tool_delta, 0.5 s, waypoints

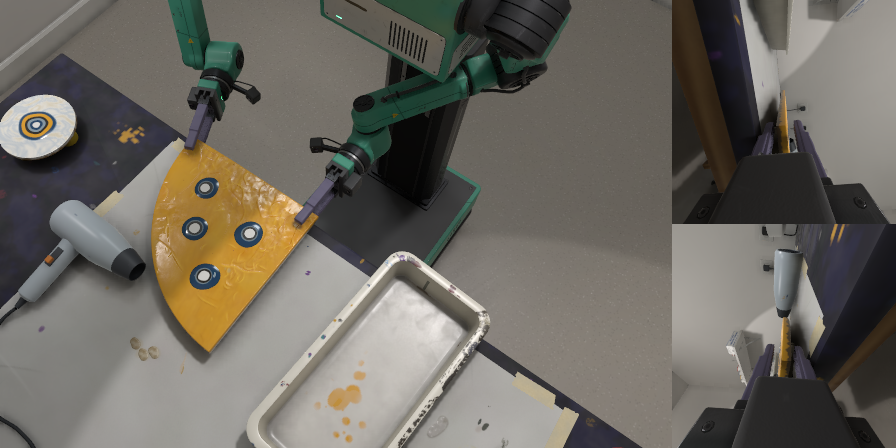R -282 932 601, -20 1 -98, 0 100 1, 28. L -65 933 445, -58 0 -81, 0 -100 0, 28. Camera 1725, 0 90 43, 100 0 0

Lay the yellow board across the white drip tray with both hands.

R500499500500500500472 L500502500500500500472
